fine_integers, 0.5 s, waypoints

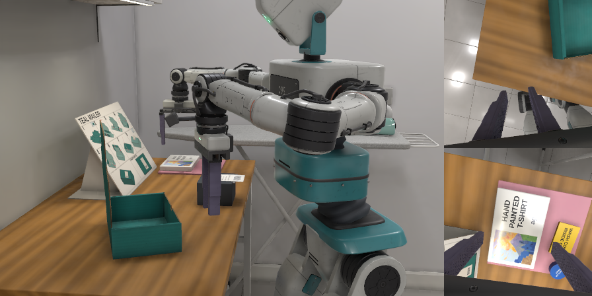R 290 -752 105, 1 1 -100, -95 32 0, 128. L 376 183 152, 1 0 -100, 3 -100 0, 40. Base. Camera 611 1243 519, -23 -95 -21, -97 24 0
28971,-75178,10462,-18232,25445,40,12800,37570,18287,15169,-31412,-396,-157,3953,0,0,0

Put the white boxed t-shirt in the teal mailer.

29099,-76451,9746,-17832,25876,-30,12800,37596,18260,15187,-31408,-395,-147,3953,-36,1,0
